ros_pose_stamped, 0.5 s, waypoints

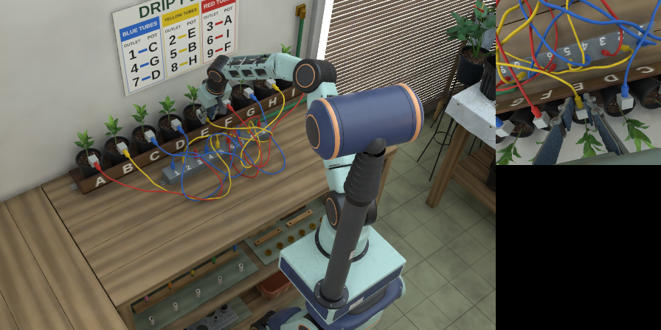R 718 3 139, 32 -2 -95, -1 100 -2, 26. Base. Camera -536 780 1486, 54 -41 -73, -58 -82 4
pose: {position: {x: 0.7177, y: 0.0033, z: 0.1393}, orientation: {x: -0.005, y: 0.987, z: -0.009, w: 0.163}}
gripper: {position: 0.0256}
base: {forward: 0.0000, left: 0.0000, turn_left: 0.000}

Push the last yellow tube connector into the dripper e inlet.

pose: {position: {x: 0.6735, y: 0.0101, z: 0.2093}, orientation: {x: -0.007, y: 0.986, z: -0.008, w: 0.164}}
base: {forward: -0.0001, left: 0.0002, turn_left: 0.000}
